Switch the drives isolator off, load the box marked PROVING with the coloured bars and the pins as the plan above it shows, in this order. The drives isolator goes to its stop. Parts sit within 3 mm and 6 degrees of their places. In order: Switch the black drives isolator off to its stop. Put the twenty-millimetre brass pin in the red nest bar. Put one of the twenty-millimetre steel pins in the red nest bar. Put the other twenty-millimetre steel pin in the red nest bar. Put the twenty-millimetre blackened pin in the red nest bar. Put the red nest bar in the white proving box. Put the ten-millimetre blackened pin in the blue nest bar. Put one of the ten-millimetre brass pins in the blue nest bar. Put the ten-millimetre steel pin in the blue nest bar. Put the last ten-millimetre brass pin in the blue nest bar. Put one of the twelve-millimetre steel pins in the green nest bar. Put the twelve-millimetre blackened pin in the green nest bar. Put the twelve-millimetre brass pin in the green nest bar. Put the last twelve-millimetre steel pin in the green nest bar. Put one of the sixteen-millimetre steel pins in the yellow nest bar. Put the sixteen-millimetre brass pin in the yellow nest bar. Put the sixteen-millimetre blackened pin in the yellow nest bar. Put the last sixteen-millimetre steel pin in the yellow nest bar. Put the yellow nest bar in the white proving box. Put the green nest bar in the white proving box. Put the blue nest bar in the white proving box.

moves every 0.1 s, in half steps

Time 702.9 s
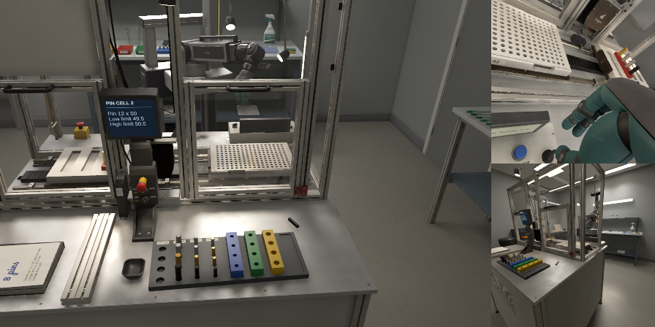C528 R502655683500600500440500420019t516530622i524565623m506565623r491532579l482533570e502609726

B505559480
B505561479
B505564478
B506566478
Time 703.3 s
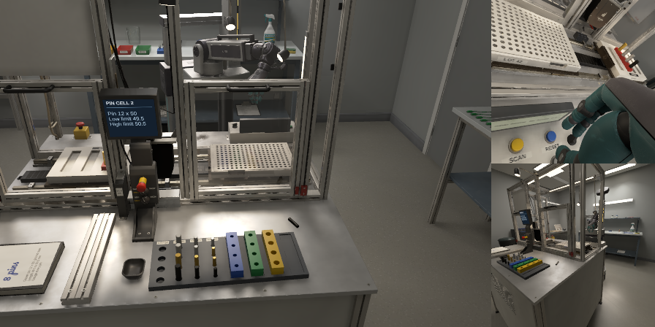C528 R520655688500600500435500424019t516530622i524565623m506565623r491532579l482533570e521609731

B506567478
B506568477
B506569476
B506570476
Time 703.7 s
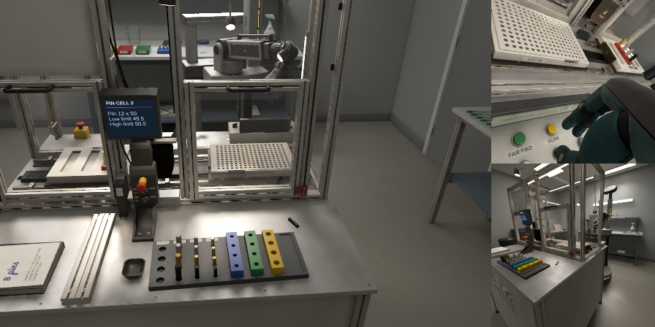C528 R540655692500600500429500429019t516530622i524565623m506565623r491532579l482533570e543609735

B506570476
B506570476
B506569476
B506568477
